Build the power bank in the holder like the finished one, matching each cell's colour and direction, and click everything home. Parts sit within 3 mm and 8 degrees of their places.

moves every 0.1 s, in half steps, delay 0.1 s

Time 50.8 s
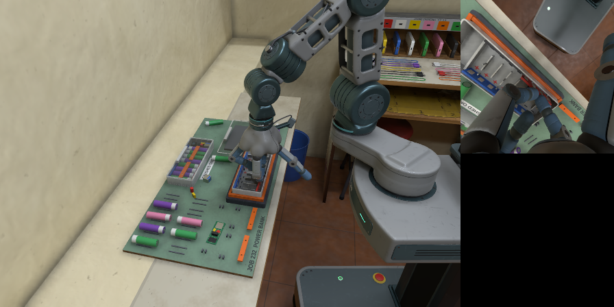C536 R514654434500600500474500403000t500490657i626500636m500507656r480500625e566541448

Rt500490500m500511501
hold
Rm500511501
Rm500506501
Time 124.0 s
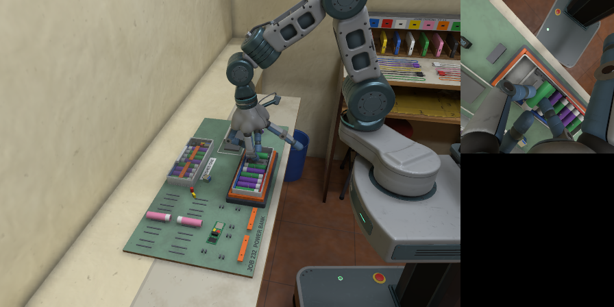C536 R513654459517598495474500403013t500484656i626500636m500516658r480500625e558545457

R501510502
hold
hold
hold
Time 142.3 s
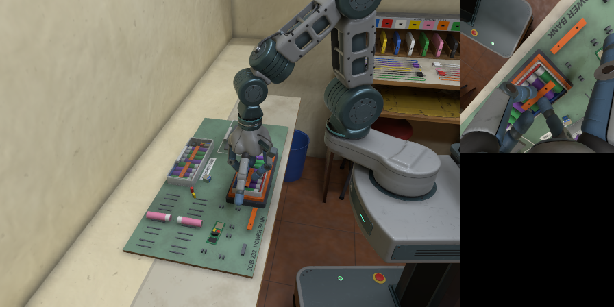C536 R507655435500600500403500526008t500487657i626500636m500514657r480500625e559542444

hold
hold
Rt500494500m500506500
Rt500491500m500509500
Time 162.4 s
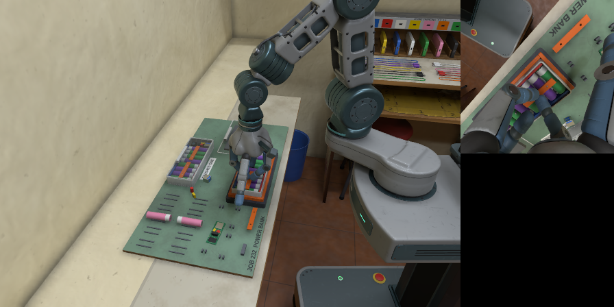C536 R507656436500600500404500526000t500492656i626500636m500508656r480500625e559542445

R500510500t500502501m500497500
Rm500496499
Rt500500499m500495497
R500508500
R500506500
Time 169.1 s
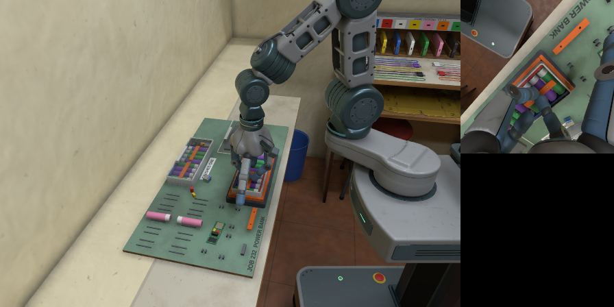C536 R508655436500600500404500526000t500491658i626500636m500508657r480500625e561541445

R497502499m500510502
R496502500m500508501
R496498502m500498498
R498498501m500493498
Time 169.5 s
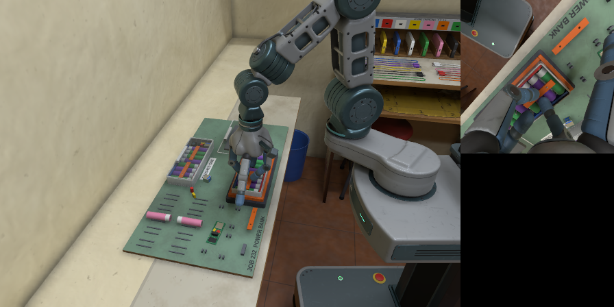C536 R507655436500600500404500526005t500492657i626500636m500516658r480500625e560542445

R500502500m500492498
R500506500
R500506500
R500506500m500498499
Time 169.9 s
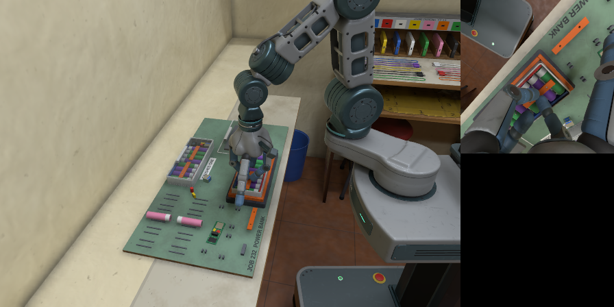C536 R507656436500600500404500526000t500492657i626500636m500509657r480500625e559542445

R502506499m500497499
R502508499m500495499
Rt500501499m500494498
R502510499m500494498
R502512499500500500500t500502498
R504514500t500504498
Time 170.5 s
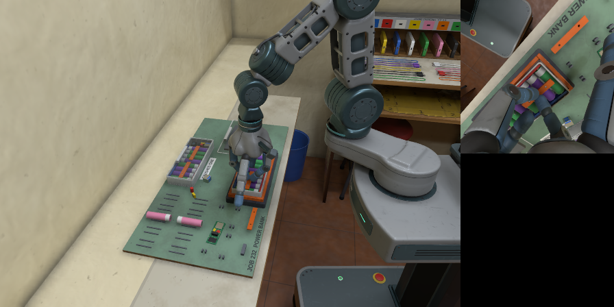C536 R507656436499600500404499527000t500491657i626500636m500507656r480500625e559542444

R504514500502500499500t500505498
R503516501502500499500
hold
R503518501500500500500t500502500m500501500
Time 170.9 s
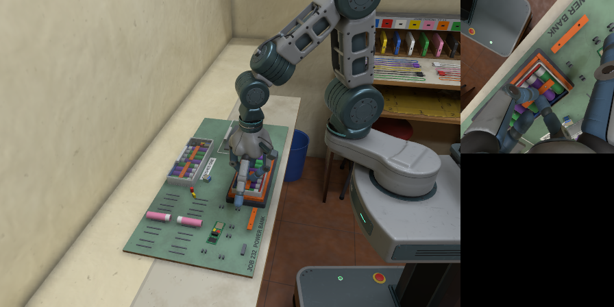C536 R507656436498600501404498527000t500491657i626500636m500507656r480500625e559542444

R503520501t500503500
Rt500504500m500501500
R501522502t500504500
R501520502m500499500
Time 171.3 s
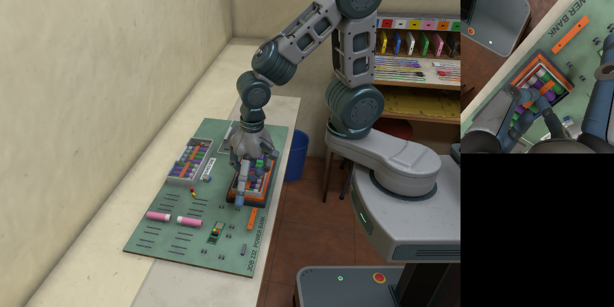C536 R507656436498600501404497527000t500493657i626500636m500509656r480500625e560541444

R498514501t500502499m500497500
R498510501
R498508501
Rt500499499
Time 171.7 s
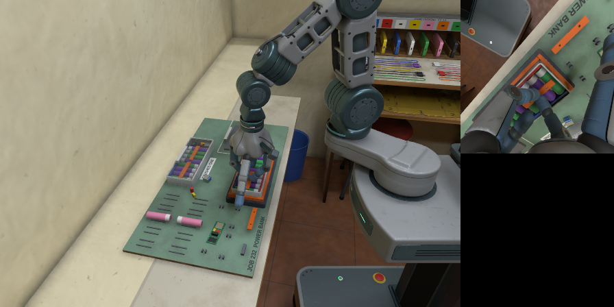C536 R507656436498600501404498527000t500492657i626500636m500508657r480500625e560541444

R501506502t500498499m500497499
Rm500496498
Rt500500499m500496498
R503504501t500502499
R504502500t500504500
hold
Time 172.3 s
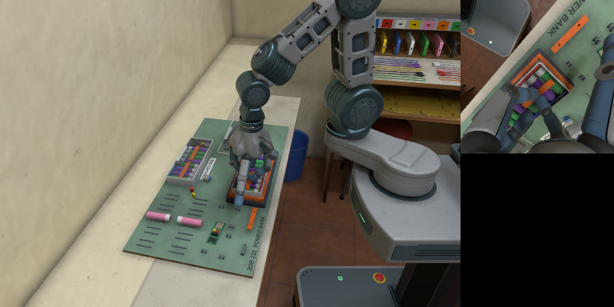C536 R507656436498600501404497527000t500491656i626500636m500507656r480500625e560541444

R504500500t500501500m500501500
R502500499
R499502498m500499500
R499504498
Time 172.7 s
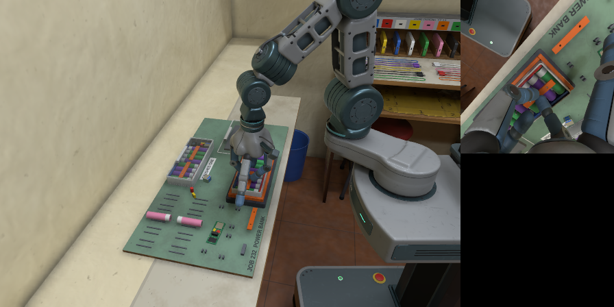C536 R507656436498600501404498527000t500491657i626500636m500508656r480500625e560541444

R499504498m500498500
R499506498t500501500
Rm500498499
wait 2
Rt500502499m500499500
R499502498t500503499
R497500499t500504498
R496502497t500502499m500499500
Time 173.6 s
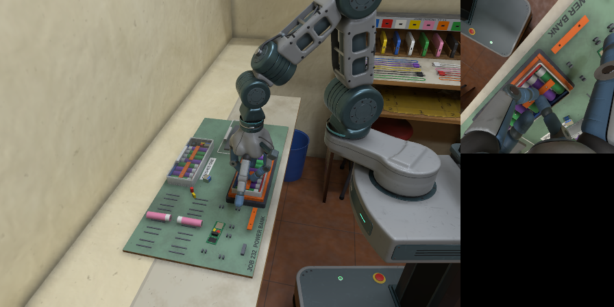C536 R507656435498600501404498527000t500492657i626500636m500507656r480500625e560541444

R496500502t500501499m500499500
R497500504m500500499
R500502504
R502504504t500502499m500499499
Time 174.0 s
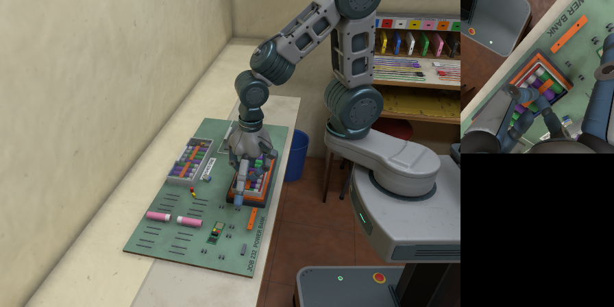C536 R507656436498600501404498527000t500491657i626500636m500508656r480500625e560541444

Rt500503499
R501506502t500503500m500499500
hold
hold
Rt500500501
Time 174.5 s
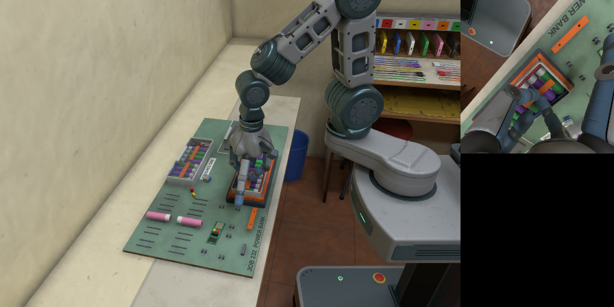C536 R507656436498600501404498527000t500493657i626500636m500510657r480500625e560541444

Rt500499500
Rt500497500
R498504501t500496500
R499504503
R501504502t500497501
Rt500498502
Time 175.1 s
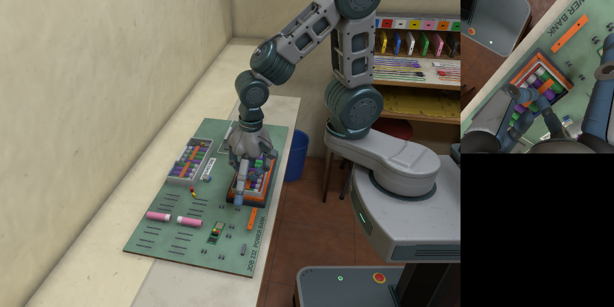C536 R507656436498600501404498527000t500491656i626500636m500509657r480500625e560541444

R501506502t500499502
Rt500500503
R501506502
hold
hold
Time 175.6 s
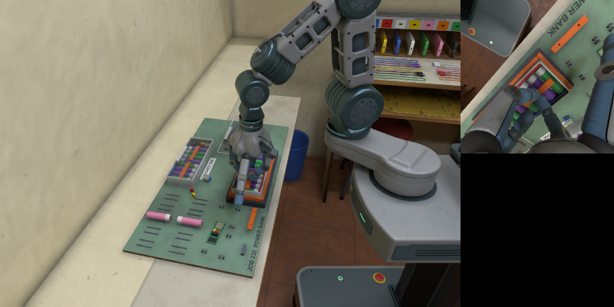C536 R507656436498600501404498527000t500493658i626500636m500510657r480500625e560541444

R498506501t500497500
Rt500496499
Rt500496498
R501504502t500497498
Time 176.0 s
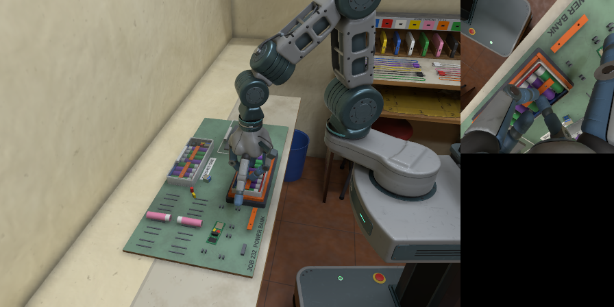C536 R507656436498600501404498527000t500491656i626500636m500509657r480500625e560542444

hold
R502504499t500501501
Rt500502502m500498499
R500504500t500503502m500497498
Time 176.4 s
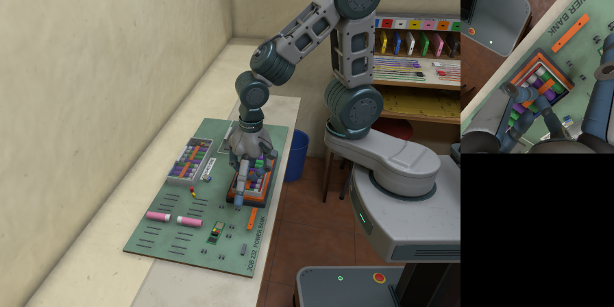C536 R507656436498600501404498527000t500490656i626500636m500509657r480500625e560541444

Rt500504502m500496498
R498508501t500505501m500494497
Rm500493497
R496506502t500503499m500496498
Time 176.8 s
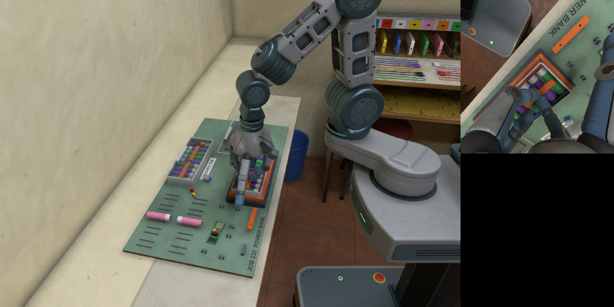C536 R507656436498600501404498527000t500494658i626500636m500509657r480500625e560541444

R495504503t500501497m500497499
Rt500500495m500498499
Rt500498495
R498504501t500500494
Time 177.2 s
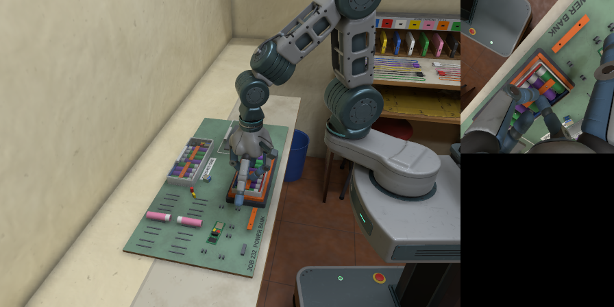C536 R507656436498600501404498527000t500491655i626500636m500507656r480500625e560542444

R500504500t500501500
R502504499t500502502
Rt500502503m500501501
R500506500t500502502m500502501
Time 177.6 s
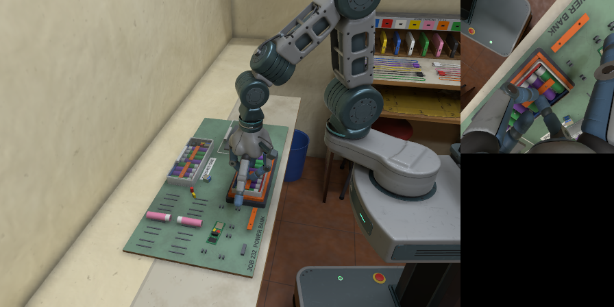C536 R507656436498600501404498527000t500491656i626500636m500508656r480500625e560541444

Rt500502502
Rt500502503
R498506501t500500503m500499500
R497504499t500498502
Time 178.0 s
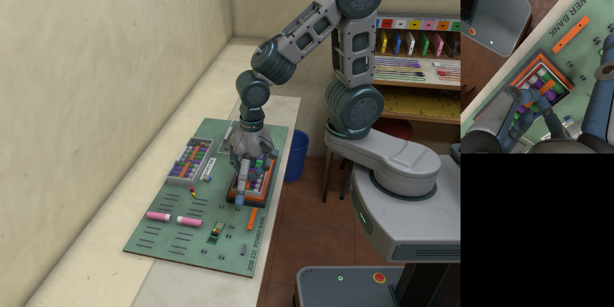C536 R507656436498600501404498527000t500494658i626500636m500511658r480500625e560541444

Rt500496500
Rt500494498
Rt500493497m500497498
R500502500t500494497
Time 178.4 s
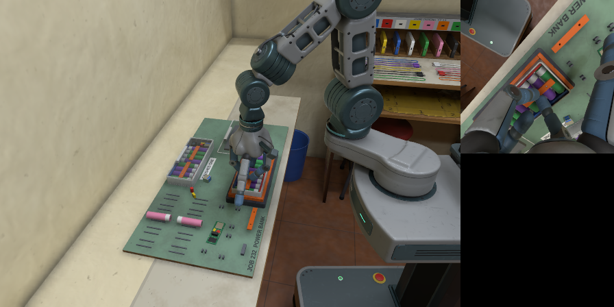C536 R507656436498600501404498527000t500490656i626500636m500509657r480500625e560542444

R502502499t500498499m500497498
Rt500503501m500496498
R500504500t500504502m500496498
R500504500t500504502m500495498
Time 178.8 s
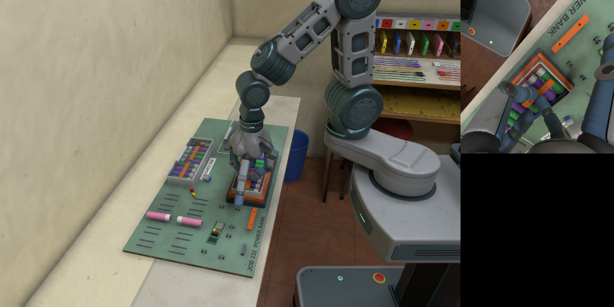C536 R507656436498600501404498527000t500489656i626500636m500508656r480500625e560541444

R500506500t500504501m500495498
Rt500505501
R500508500t500506500m500494498
R498510501t500506499m500493497
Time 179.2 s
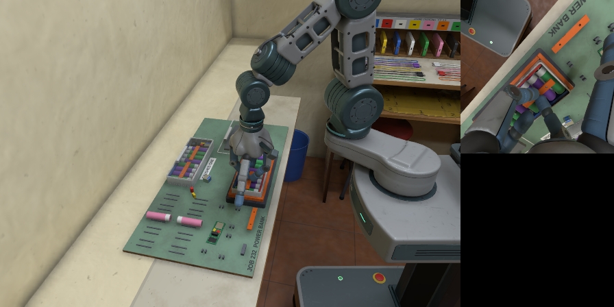C536 R507656436498600501404498527000t500493658i626500636m500509657r480500625e560541444

R498512501t500505497m500492496
Rt500504495m500491495
R498514501499500498500
hold
R502514499
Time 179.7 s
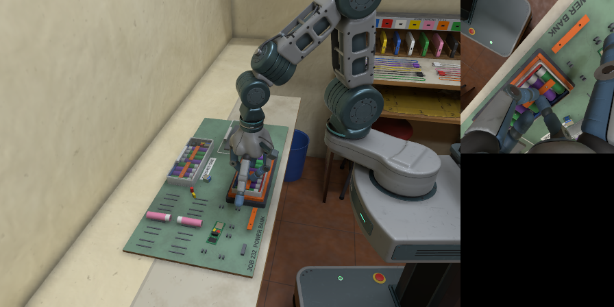C536 R507656436498600501404498527000t500491656i626500636m500507656r480500625e559542444

R503516501
Rt500501501m500501501
R503518501t500502501
R503520501502500499500
Rt500502501m500500502
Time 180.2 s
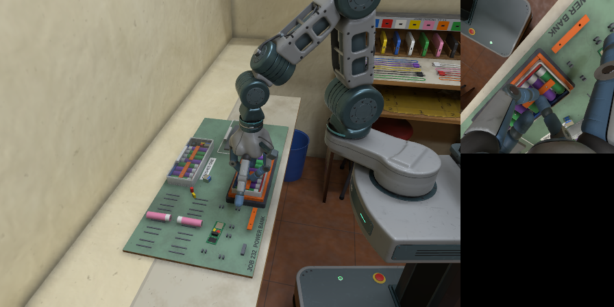C536 R507656436498600501404498527000t500492657i626500636m500508656r480500625e560541444

R500518500
R498514501t500500501m500498501
R498510501
R501508502
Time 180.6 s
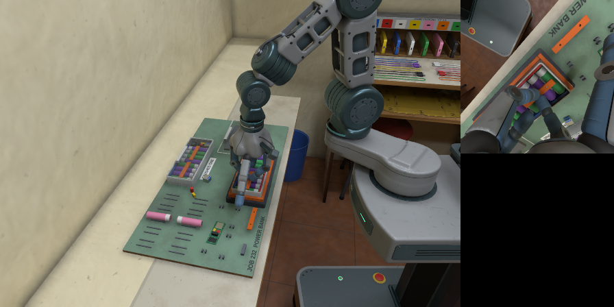C536 R507656436498600501404498527000t500493658i626500636m500508657r480500625e560541444

R501508502t500500499m500499499
R500506500t500499497m500499497
Rt500499496m500500497
Rm500499497
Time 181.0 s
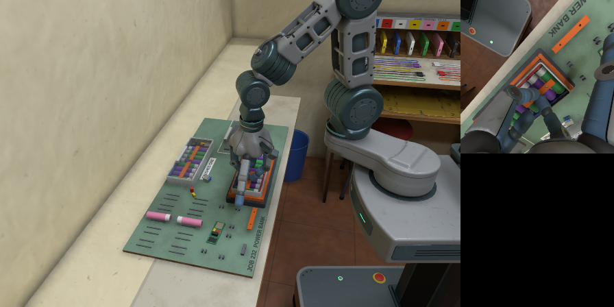C536 R507656436498600501404498526000t500492656i626500636m500508656r480500625e560542444

R501504502t500501500
Rt500501502m500498499
R501504502t500502502m500497501
Rt500502503m500493500
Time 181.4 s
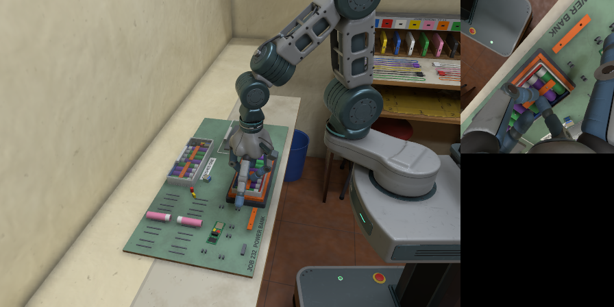C536 R507656436498600501404498526000t500492656i626500636m500508655r480500625e560541444

R500506500m500490499
R500510500
hold
Rt500502498m500491496
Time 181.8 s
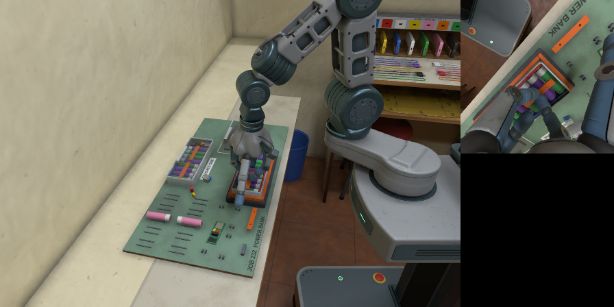C536 R507656436498600501404498527000t500491658i626500636m500506658r480500625e560541444

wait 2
R503514501
R503516501
hold
R501518502
R501520502500500500500
hold
R503522501t500502498m500502499
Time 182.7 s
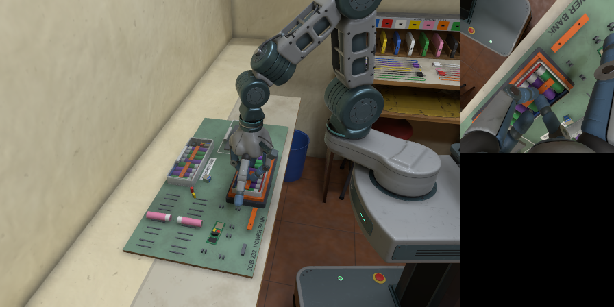C536 R507656436497600501404497526000t500490658i626500636m500505657r480500625e560541444

R501520502t500503497m500506500
R501516502t500505496m500510501
R501510502t500506497m500509500
R501506502t500506498m500508502
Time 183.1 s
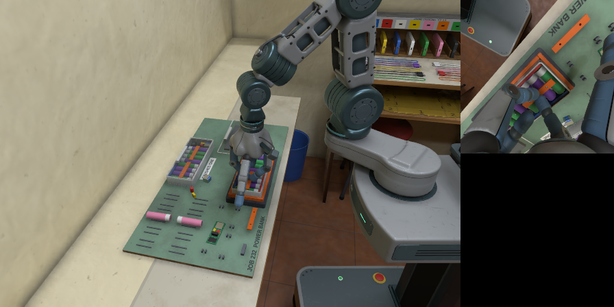C536 R507656436498600501404497526000t500492655i626500636m500508655r480500625e560541444

Rt500505500m500506504
hold
R498506501t500496502m500490499
R498510501t500494502m500490499
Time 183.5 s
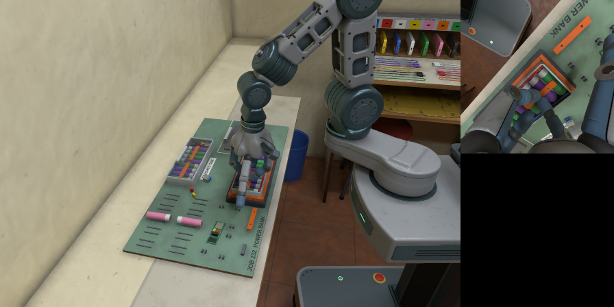C536 R508656436498600501404498526000t500495656i626500636m500513657r480500625e560541444

R498510501499500498500t500492502m500490499
R503512501t500493502m500489498
R504514500m500489496
R506516499t500499501m500491495
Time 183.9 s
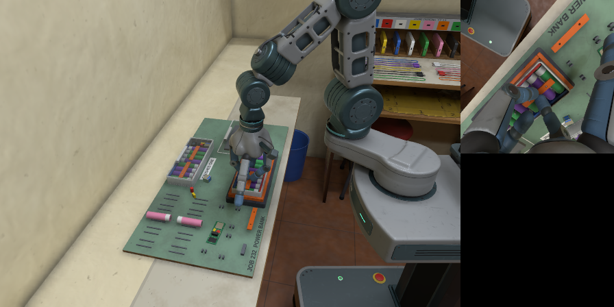C536 R507656436497600501404497527000t500489657i626500636m500506658r480500625e560541444

R504518500502500499500
R504518500t500505499m500503499
R503518501t500507499m500506500
R498500501500500500500t500509498m500509500
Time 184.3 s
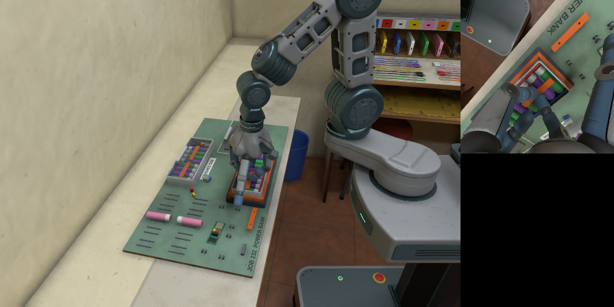C536 R507656436497600502404497527000t500491657i626500636m500508657r480500625e560541444

Rt500508499m500505499
Rm500500499
R494504501t500503498m500495499
Rt500500497
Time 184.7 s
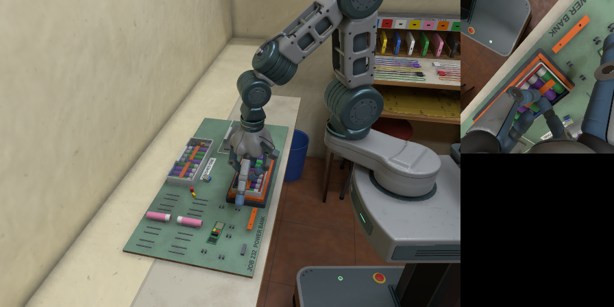C536 R507656436497600501404497526000t500495657i626500636m500513656r480500625e561541444

Rt500497497m500495500
R494498501t500495497
R496492502500500500500t500496498
R498488501498500496500t500498500
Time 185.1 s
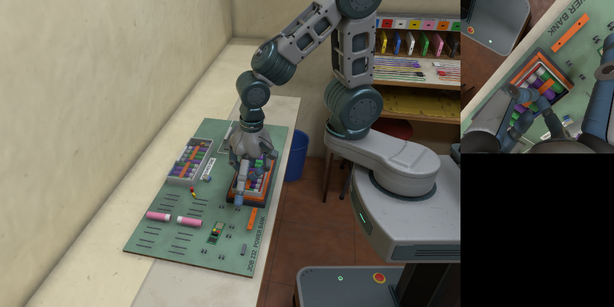C536 R506656436497600502404497527000t500490654i626500636m500508656r480500625e561541444

R498486501496500495500t500501502
Rt500503502
hold
Rt500502501
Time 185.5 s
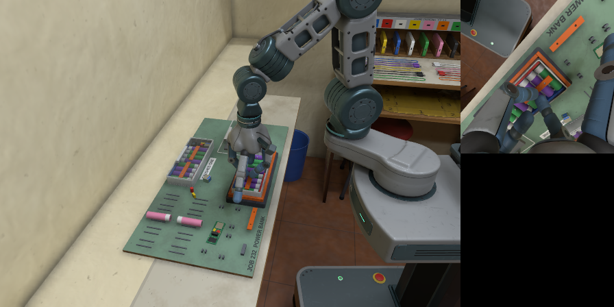C536 R506653436499600500404499526000t500491656i626500636m500508657r480500625e561541445

hold
Rt500491501m500509501
hold
hold
